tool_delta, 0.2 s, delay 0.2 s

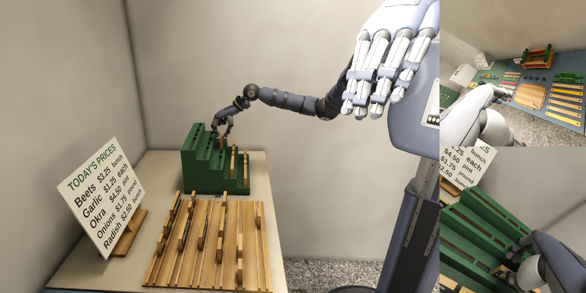R -4 444 1115, -13 99 2, -99 -13 8, 19, tips 14 30 125, 24 64 126, 7 64 125, -10 40 58, -22 40 53. L 202 97 362, 0 100 0, 72 0 69, 96, tips 15 12 123, 21 -106 124, 4 -106 125, -13 -107 122, -28 -104 102. Base. Camera 633, -1 41 91, 100 3 0

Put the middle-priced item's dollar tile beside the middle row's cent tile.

R592511486489500499503t500498500i500501500m500500500r500500505l501499506 L500499500 B500500500
